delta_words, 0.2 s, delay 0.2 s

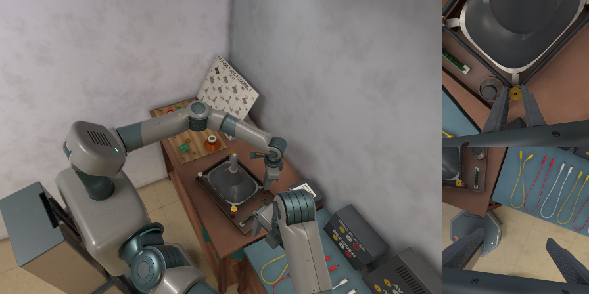R 160 765 268, 0 100 0, 63 0 -78, 128. L 229 1056 678, 0 100 0, -1 0 100, 24. Base. Camera 1144, 1 76 65, 100 -2 0

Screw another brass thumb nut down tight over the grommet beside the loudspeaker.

R right 0 L right 0 ccw 5 open 10 B500500500
